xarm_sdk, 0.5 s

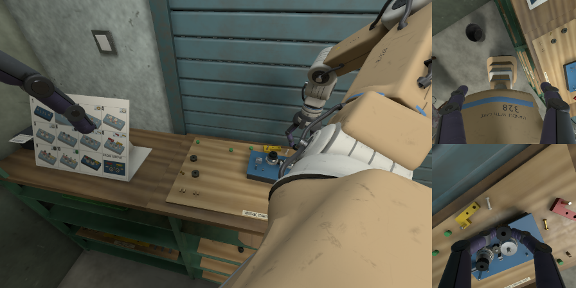R 112 -667 98, 0 -1 -100, -98 19 0, 20, tips 0 -19 145, 0 18 146. L 280 -46 437, 0 0 -100, 0 -100 0, 126, tips 0 75 146, 0 -74 147. Base. Head -54 40. Camera 67 -73 543, 44 -62 -65, -81 -58 0
right.set_servo_cartesian([111.8, -667.4, 98.4, 179.9, -0.4, -100.9])
right.set_gripper_position(137)
right.move_thumb(0.0, -19.4, 145.3)
right.move_index(0.0, 17.5, 146.0)
left.set_servo_cartesian([279.9, -46.0, 437.3, -179.8, 0.1, 0.0])
left.set_gripper_position(850)
left.move_thumb(0.0, 74.6, 146.0)
left.move_index(0.0, -74.0, 146.6)
base.move(0.0, 0.0, 0.0)
head.move(-54.3, 40.1)

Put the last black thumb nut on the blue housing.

right.set_servo_cartesian([109.4, -625.2, 110.7, 180.0, 0.1, -51.5])
right.set_gripper_position(39)
right.move_thumb(0.0, -7.1, 140.8)
right.move_index(0.0, -0.6, 138.5)
left.set_servo_cartesian([279.7, -46.0, 437.4, -179.9, 0.1, 0.0])
base.move(-0.1, 0.0, 0.0)
